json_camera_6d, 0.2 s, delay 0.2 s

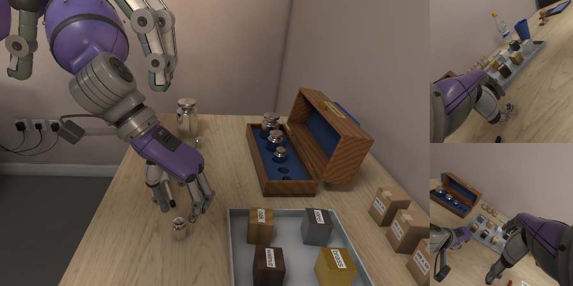R -103 -63 226, -3 86 50, 100 2 2, 96, tips 15 -12 123, 21 106 124, 4 106 125, -13 107 122. L -58 107 442, 2 87 49, -95 -13 27, 35, tips 15 -22 124, 23 -72 126, 6 -72 125, -10 -40 66. Camera 380, 3 -86 -50
{"right": {"position": [-0.103, -0.063, 0.226], "rotation": [-0.007, -0.503, 0.864, 0.999, 0.023, 0.022], "gripper": 0.096, "thumb": [0.015, -0.012, 0.123], "index": [0.021, 0.106, 0.124], "middle": [0.004, 0.106, 0.125], "ring": [-0.013, 0.107, 0.122]}, "left": {"position": [-0.058, 0.107, 0.442], "rotation": [-0.301, 0.474, -0.827, -0.953, -0.128, 0.274], "gripper": 0.035, "thumb": [0.015, -0.022, 0.124], "index": [0.023, -0.072, 0.126], "middle": [0.006, -0.072, 0.125], "ring": [-0.010, -0.040, 0.066]}}

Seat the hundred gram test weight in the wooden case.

{"right": {"position": [-0.103, -0.063, 0.226], "rotation": [-0.007, -0.503, 0.864, 0.999, 0.023, 0.021], "gripper": 0.096, "thumb": [0.015, -0.012, 0.123], "index": [0.021, 0.106, 0.124], "middle": [0.004, 0.106, 0.125], "ring": [-0.013, 0.107, 0.122]}, "left": {"position": [-0.059, 0.116, 0.446], "rotation": [-0.303, 0.472, -0.828, -0.953, -0.131, 0.274], "gripper": 0.036, "thumb": [0.015, -0.022, 0.124], "index": [0.024, -0.072, 0.126], "middle": [0.006, -0.072, 0.125], "ring": [-0.010, -0.040, 0.066]}}
